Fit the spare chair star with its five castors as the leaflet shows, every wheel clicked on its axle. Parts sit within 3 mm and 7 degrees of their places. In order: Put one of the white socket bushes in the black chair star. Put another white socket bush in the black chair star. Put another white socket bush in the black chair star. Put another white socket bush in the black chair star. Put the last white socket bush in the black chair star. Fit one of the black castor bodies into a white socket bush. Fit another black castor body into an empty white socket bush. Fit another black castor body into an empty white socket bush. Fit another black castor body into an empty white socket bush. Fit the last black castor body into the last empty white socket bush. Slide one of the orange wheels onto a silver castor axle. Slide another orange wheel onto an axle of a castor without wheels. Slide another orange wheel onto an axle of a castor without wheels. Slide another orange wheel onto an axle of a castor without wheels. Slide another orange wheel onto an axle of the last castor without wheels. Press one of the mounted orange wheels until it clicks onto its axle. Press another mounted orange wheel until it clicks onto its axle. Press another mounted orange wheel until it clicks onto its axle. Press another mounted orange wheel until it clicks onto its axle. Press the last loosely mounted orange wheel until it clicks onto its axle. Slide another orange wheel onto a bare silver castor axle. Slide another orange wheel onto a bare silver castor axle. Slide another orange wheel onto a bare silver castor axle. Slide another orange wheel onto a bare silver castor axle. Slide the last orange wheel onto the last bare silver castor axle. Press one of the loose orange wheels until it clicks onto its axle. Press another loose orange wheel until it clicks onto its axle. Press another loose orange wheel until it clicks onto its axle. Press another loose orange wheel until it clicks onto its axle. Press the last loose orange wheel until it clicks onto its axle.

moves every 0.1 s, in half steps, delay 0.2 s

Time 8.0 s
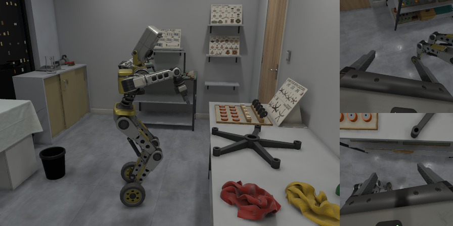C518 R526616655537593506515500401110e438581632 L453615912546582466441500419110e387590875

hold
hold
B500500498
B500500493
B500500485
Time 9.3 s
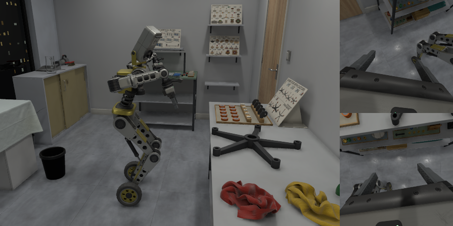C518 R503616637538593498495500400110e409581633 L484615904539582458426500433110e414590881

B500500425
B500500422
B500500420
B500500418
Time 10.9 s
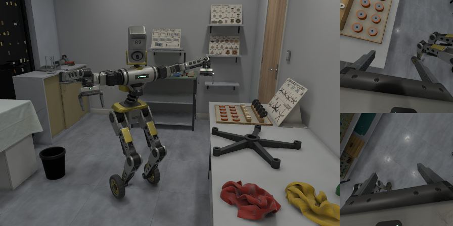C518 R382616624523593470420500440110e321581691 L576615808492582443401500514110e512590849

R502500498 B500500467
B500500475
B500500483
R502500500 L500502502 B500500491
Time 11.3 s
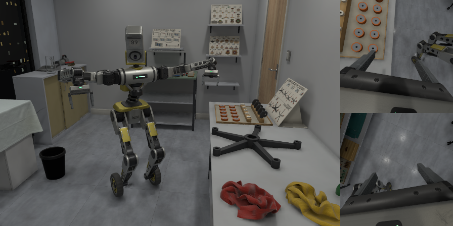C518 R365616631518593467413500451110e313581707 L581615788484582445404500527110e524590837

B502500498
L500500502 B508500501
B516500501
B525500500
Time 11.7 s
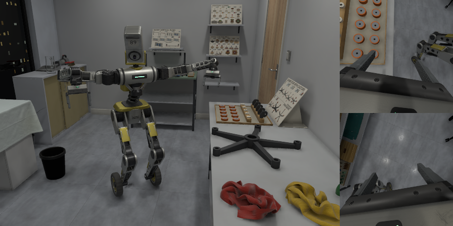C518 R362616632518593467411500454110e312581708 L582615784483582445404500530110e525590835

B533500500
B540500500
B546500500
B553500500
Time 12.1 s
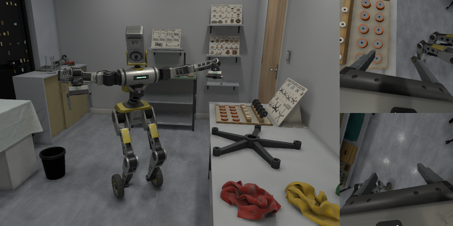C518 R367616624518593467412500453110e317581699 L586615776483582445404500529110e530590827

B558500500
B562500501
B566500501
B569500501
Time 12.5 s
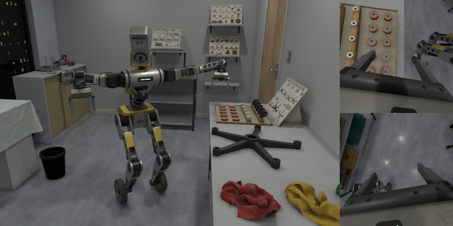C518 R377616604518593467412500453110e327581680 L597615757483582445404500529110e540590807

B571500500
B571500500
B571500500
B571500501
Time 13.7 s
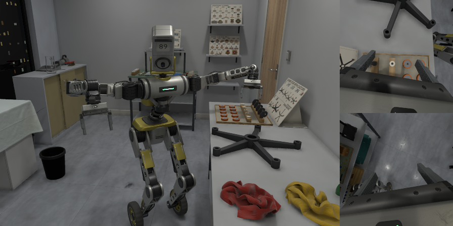C518 R419616526518593467412500453110e370581600 L638615680483582445404500529110e582590728

B524500500
B516500500
hold
B501500507
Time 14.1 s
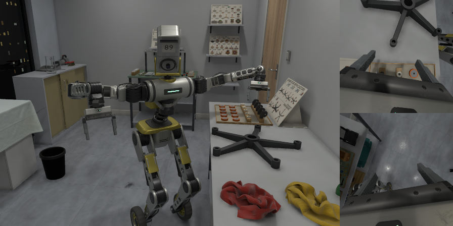C518 R425616515518593467412500453110e375581590 L644615669484582445404500529110e587590719

B500500523
R502500498 L500500502 B500500541
B500500552
L500500504 B501500551
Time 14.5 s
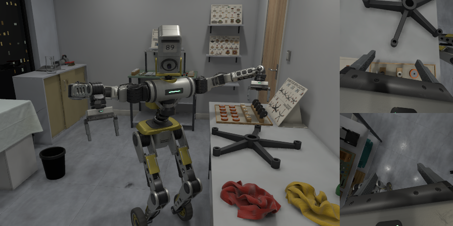C518 R431616512519593468414500449110e379581583 L643615675486582444403500525110e582590724

B501500540
L500500498 B500500521
hold
R498500501 L501500496
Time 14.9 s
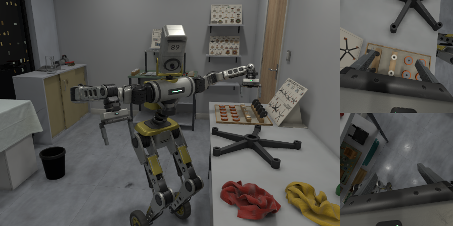C518 R450616505523593471422500438110e386581569 L637615696494582443401500511110e571590735

hold
hold
hold
L500512498500500500460
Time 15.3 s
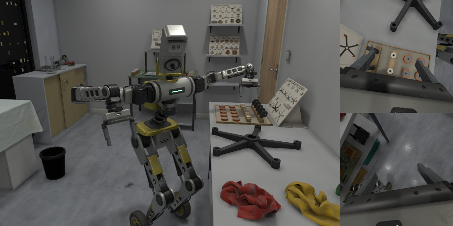C518 R449616505523593471422500438110e386581570 L637615695494582443401500511110e572590734

L501530496500500500460
L501554494500502500460
L502574490500502500475
L503580488
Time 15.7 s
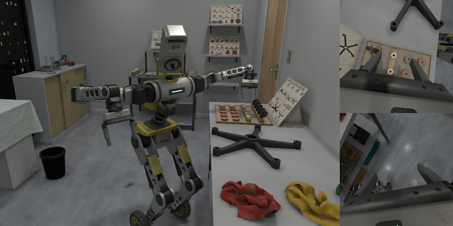C518 R449616505523593471422500438110e386581570 L637619695494582443401500511056e571591735

L501572488e498518500
L500548490
L500526492
L499510496
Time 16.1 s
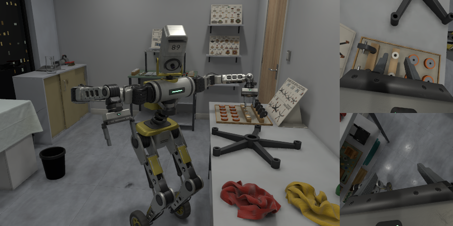C518 R449616505523593471422500438110e386581570 L638635692493582443401500512045e570594735

L500504500
hold
L500500500500502500500
hold
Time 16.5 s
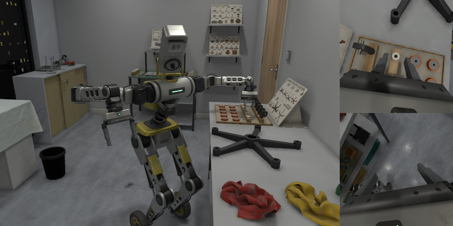C518 R449616505523593471422500438110e386581570 L637637691493582443401500512045e570594735

L500500500500500500500
hold
hold
L499504498
L499512496
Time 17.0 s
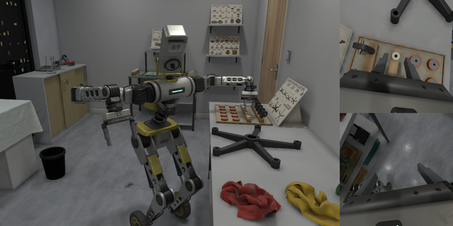C518 R449616505523593471422500438110e386581570 L638637691493582443401500513045e570594735

L498522491
L497532485
L498536483
L497536485
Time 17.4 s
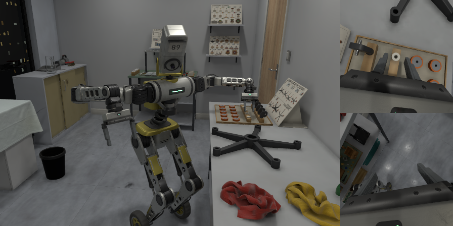C518 R449616505523593471422500438110e386581570 L637642689493582443401500513045e570595734

L497526489
L498514493500500500460
L500506498500500500460
L500504498500500500460
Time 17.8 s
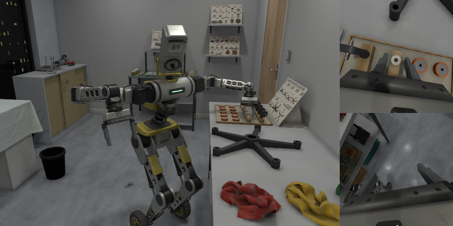C518 R449616505523593471422500438110e386581570 L637647687493582443401500513045e570596734

hold
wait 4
L500494500
L500482500e496504501
L500462500
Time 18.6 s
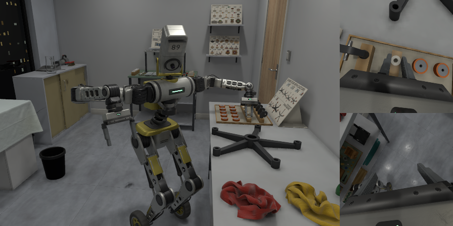C518 R449616505523593471422500438110e386581570 L637647687493582443401500513027e571595734

L500448498
L498446481
L498450458
L495460427
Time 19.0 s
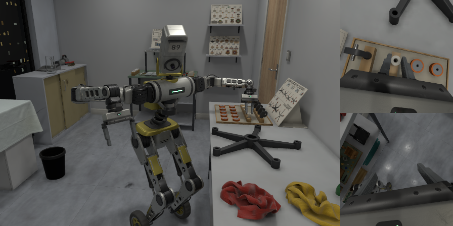C518 R449616505523593471422500438110e386581570 L637640687493582443401500513027e570595734

L493472400e530498487
L491484383
L491490376
L491496376
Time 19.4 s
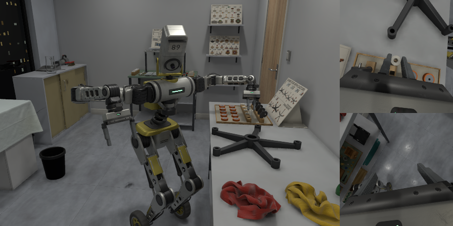C518 R449616505523593471422500438110e386581570 L635631669493582443401500513027e577593732

L491498376
L491500376
L491500374
L491500374
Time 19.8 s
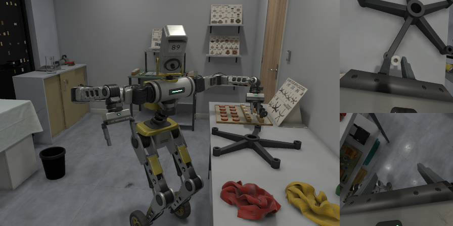C518 R449616505523593471422500438110e386581570 L634630646492582443401500513027e586590726

L493500377
L493500377
L493500377
L491498374e552486404
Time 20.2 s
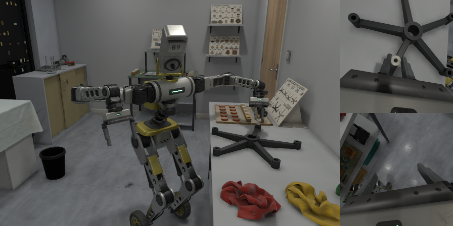C518 R449616505523593471422500438110e386581570 L631631615492582443401500513027e604587708

L493498375e545486400
L493500377e538486394
L493500377e529488390
L493500375e519488385
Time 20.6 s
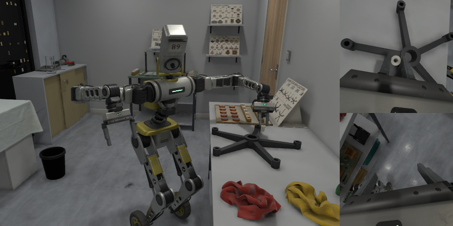C518 R449616505523593471422500438110e386581570 L629630589492582443401499513027e614584686

L493504377499498498500
L495508377
L494512379
L494518389
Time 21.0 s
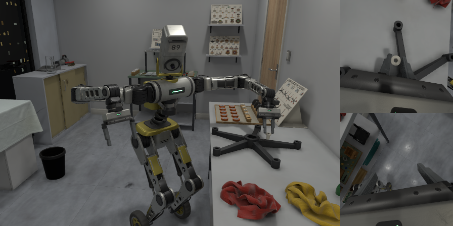C518 R449616505523593471422500438110e386581570 L627631562493582443401500513027e617583661

L496520404
L500518432
L500512457
L502506482
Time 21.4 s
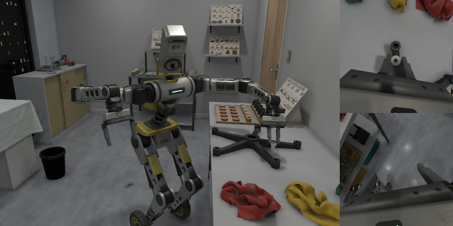C518 R449616505523593471422500438110e386581570 L626634541493582443401500513027e613585643

hold
hold
L502500500
hold
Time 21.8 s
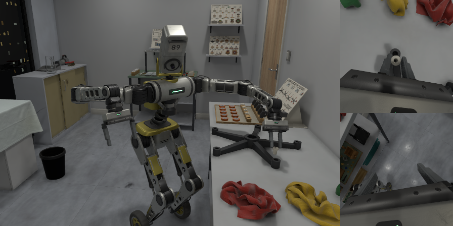C518 R450616505523593471422500438110e386581570 L625636536493582443401501512027e611586637

hold
hold
L498500489
L497502477
L497508468
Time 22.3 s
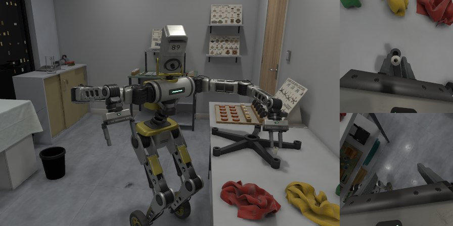C518 R450616505523593471422500438110e386581570 L626636535493582443401501512027e611586636

L498512467
L499520477
L500526490
L502532499
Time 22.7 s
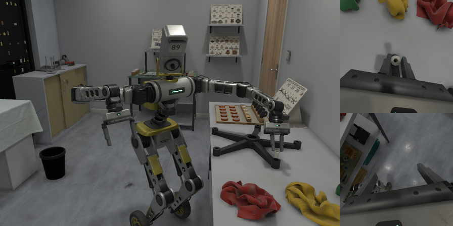C518 R449616505523593471422500438110e386581570 L625638529493582443401500512027e608588630

L500534500
L502530500
L500518500
hold
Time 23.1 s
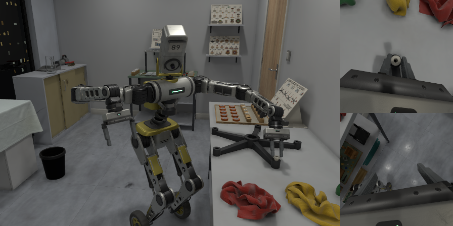C518 R449616505523593471422500438110e386581570 L625645529493582443401501512027e607592628

hold
hold
L500502500500500500517
hold
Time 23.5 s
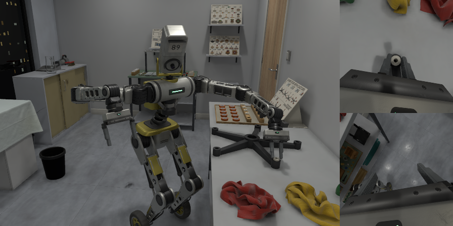C518 R449616505523593471422500438110e386581570 L625646529493582443401501512027e607592628

hold
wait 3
L501490504
L502480511
L503470532
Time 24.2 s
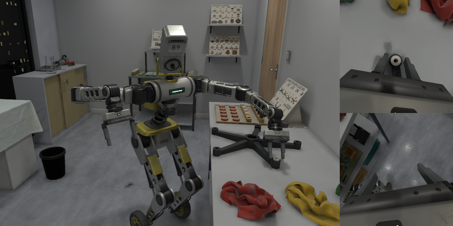C518 R449616505523593471422500438110e386581570 L625646529493582443401501512044e607592629

L505470555
L510476587
L510486611e538480616
L511492626e527484628
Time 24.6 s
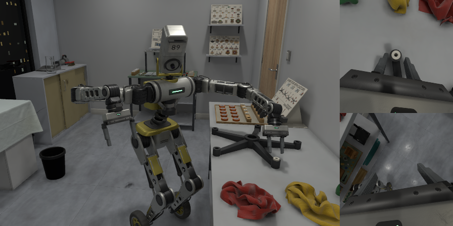C518 R449616505523593471422500438110e386581570 L626640537494582442401501512044e613588642

L510496630e516492629
L510498630e502496626
L510496630
L510498630
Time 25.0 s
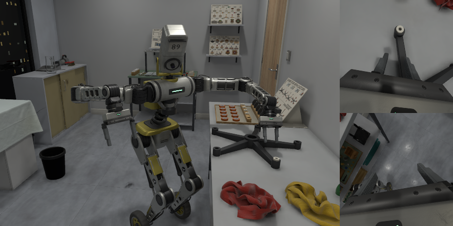C518 R449616505523593471422500438110e386580570 L628639561494582442401501512044e617586663

L512496630
L512496630
L510496630
L510496630
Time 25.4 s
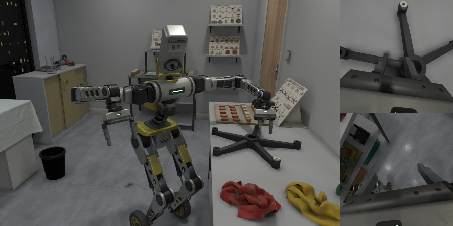C518 R449616505523593471422500438110e386581570 L630638589494581442401501512044e613586689

L512498630
L512498630
L512496630
L513496633e429512563
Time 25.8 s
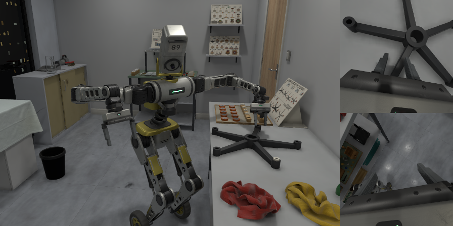C518 R449616505523593471422500438110e386581570 L632637620494581442401501512044e598588716

L513498633e431518555
L512498630
L512496630
L512496630
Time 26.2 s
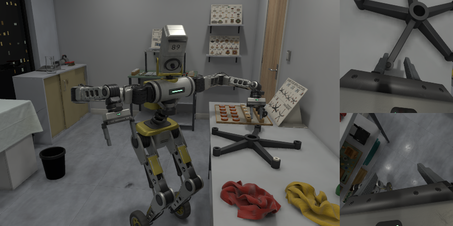C518 R450616505523593471422500438110e386581570 L635636644494581442401501512044e586590726

L511496632
L512496630e465506516
L512496630e479508509
L512496628502500500500e488500505
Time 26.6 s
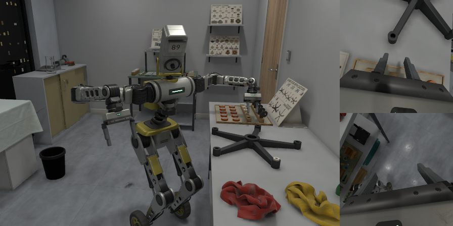C518 R449616505523593471422500438110e386581570 L637635672494581442401501512044e574591733

L511498624e498498501
L508506605
L507512580
L505514548
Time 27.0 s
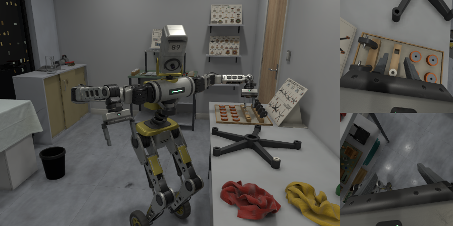C518 R449616505523593471422500438110e386581570 L639634700493582443401501512044e570592735

L503510521
L502506507
hold
hold
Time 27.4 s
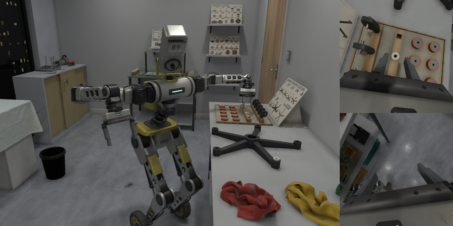C518 R449616505523593471422500438110e386581570 L640637712493582443401501512044e572592734

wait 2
L500506498
L499512494
L498524489
L497532485
